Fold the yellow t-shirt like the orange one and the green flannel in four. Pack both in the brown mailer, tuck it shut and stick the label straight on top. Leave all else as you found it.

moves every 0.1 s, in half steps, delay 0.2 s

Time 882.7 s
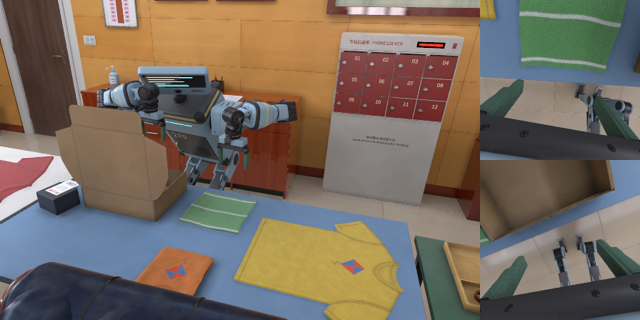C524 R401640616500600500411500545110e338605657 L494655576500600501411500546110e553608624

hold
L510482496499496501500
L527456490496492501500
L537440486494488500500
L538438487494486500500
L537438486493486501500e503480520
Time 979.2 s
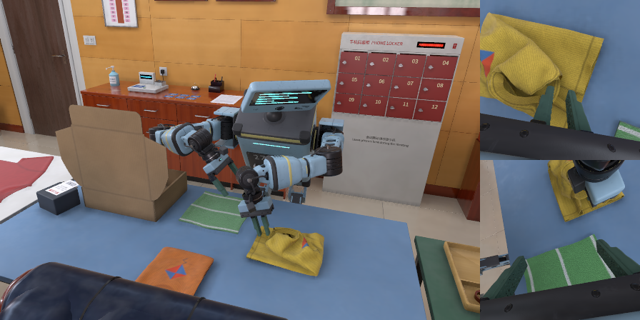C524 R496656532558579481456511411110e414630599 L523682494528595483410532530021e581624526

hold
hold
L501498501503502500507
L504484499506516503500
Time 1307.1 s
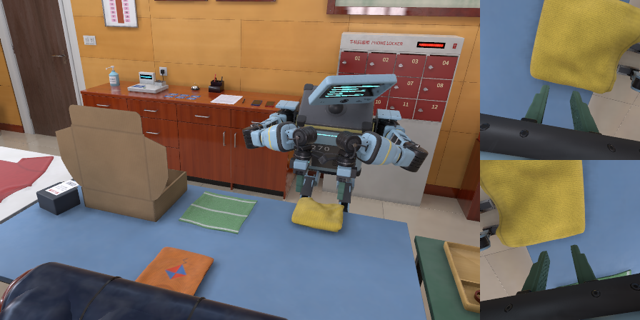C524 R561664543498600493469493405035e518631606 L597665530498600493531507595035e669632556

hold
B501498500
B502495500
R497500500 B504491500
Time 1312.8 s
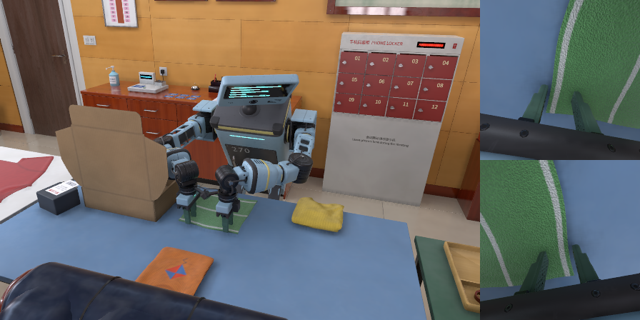C524 R454691528502600505468505405039e418642593 L490692516502600505531495595039e558642547

R500508500 L500506500
R500506500 L501506501
R500504500 L501508501
R500506500 L500508500
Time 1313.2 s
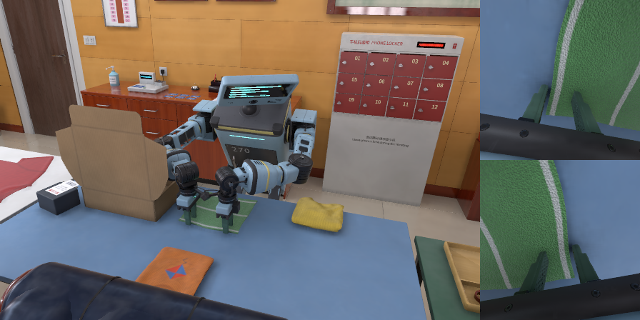C524 R454692528502600505468505405039e418643594 L490693516502600505531495595039e558642547

R500506500500500500495 L500508500500500500496
R501506501 L500508503
R501508504500500500490 L501508504500500500490
R503506506500500500490 L503508506500500500490
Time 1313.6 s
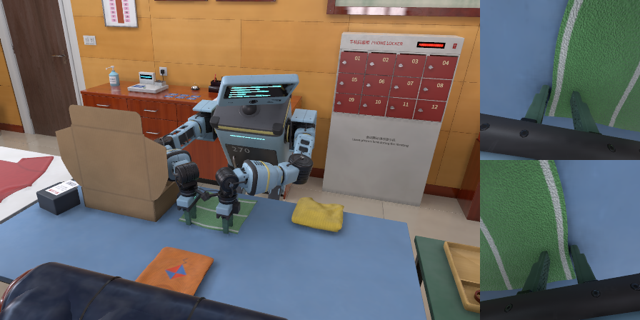C524 R454693528502600505468505405034e418643594 L490694516501600505531495595035e558643547

R500506506500500500497 L503508506500500500496
R500508506 L503508506
R500508506500500500492 L503508506500500500493
R501506507 L501506507
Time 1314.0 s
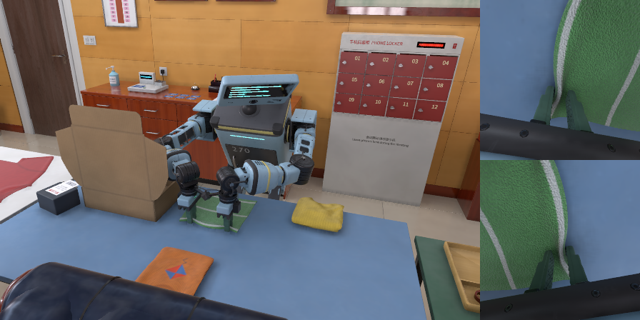C524 R455693529502600505468505405021e417643594 L491693517501600505531495595021e560643547

R503506506500500500493 L503508506500500500493
R501506507501500501493 L504508507501500499493
R501508507 L503508506
L501506504
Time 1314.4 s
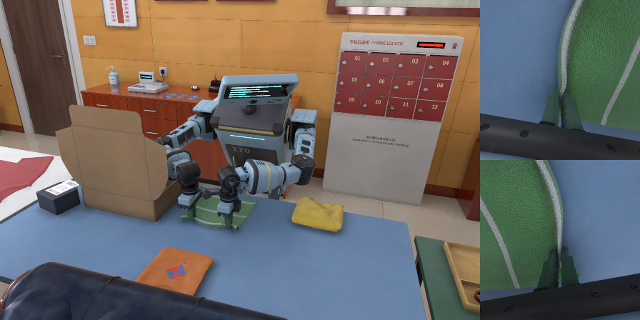C524 R455692531502600505468505405006e416644595 L491693519501600505531495595006e561643547

hold
L501508501
L501508501500500500490
hold
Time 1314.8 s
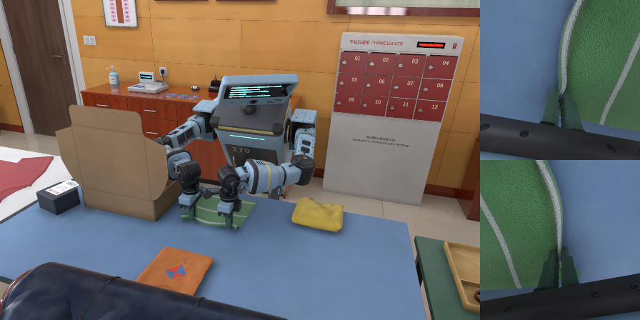C524 R456692531502600505468505405006e416644595 L491693519501600505531495595006e561644547

hold
R503486511494498503500 L504486510493500501500
R504466521486498506500 L507466518486502503500
R506454525483500506500 L507456524482502504500
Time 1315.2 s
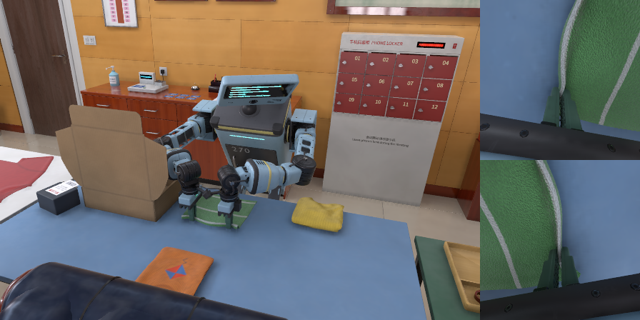C524 R456692531502600504469505405006e416644595 L492693520501600505531495595004e562644547

R507454527483500506500 L507454527482500504500
R507458530483500506500 L510458530484500504500
R509460531483500506500 L512460531483500506500
R509462534483500506500 L512462534482500504500
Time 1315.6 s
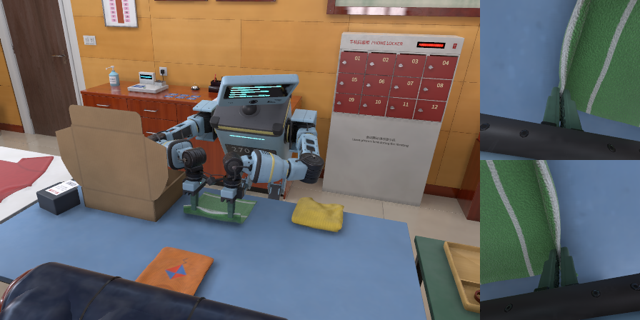C524 R457683537497600491469491405005e409641599 L493684525497600491532509594004e568641545

R510466535483500506500 L513466535482500504500
R513468538480500506500 L513468538480500506500
R513470541479500507500 L514470540479500507500
R513478544482500507500 L514478542479500507500e520484500
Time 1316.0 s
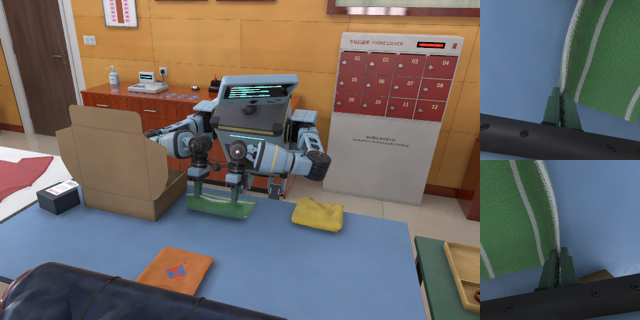C524 R460674546492597475470474408005e403637603 L496675534492597476531526592004e576637545

R512488542482500507500e487488510 L514488542480500506500
R513502544483500506500 L514502542483500506500
R513514544484500504500 L514514542484500504500e507488501
R514524542486500506500 L512524542484500504500e508482500
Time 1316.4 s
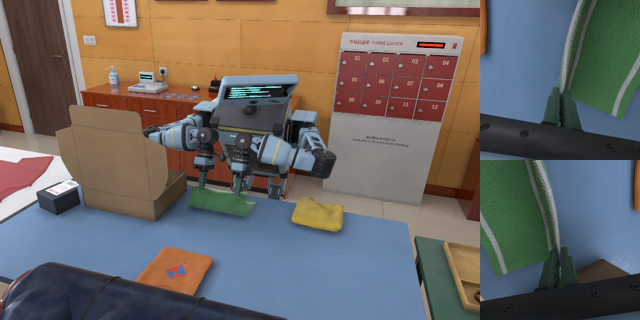C524 R463671555487591462472460413005e400635606 L500672543487591462529540587004e580635545

R513530541486500506500e497502503 L513528541484500504500e500496500
R512532540486500506500e499492501 L514532540486500503500e493512499
R512532537487500504500e501498499 L512534537487500504500e490516499
R512534537487500504500e506512494 L512536534487500504500e489506500
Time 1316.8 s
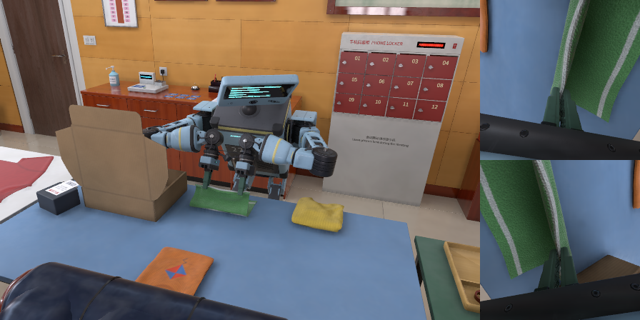C524 R466676564484587453473450418004e399636606 L502677551484587453528550582004e581634545

R512538534489500503500e510508493 L512538534489500503500e480496500
R509542531490500504500e514502489 L510540532489500503500e477502500
R507540527490500504500e514508489 L509540525489500503500e476506499
R506524517 L506526514493500501500e483502500
